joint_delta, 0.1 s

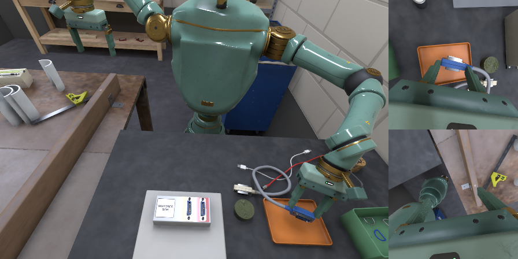R joints 26 132 -5 122 164 -101 52, 299 -394 308, 0 0 -100, 0 -100 0, 110. L joints 90 56 -88 87 102 -73 44, 603 337 90, 39 -14 -91, -16 -98 9, 59. Torso joints 341. Base. Camera 867 52 595, -69 -10 -72, -20 98 5

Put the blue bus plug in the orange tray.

L464494499488468542485490 B500500500
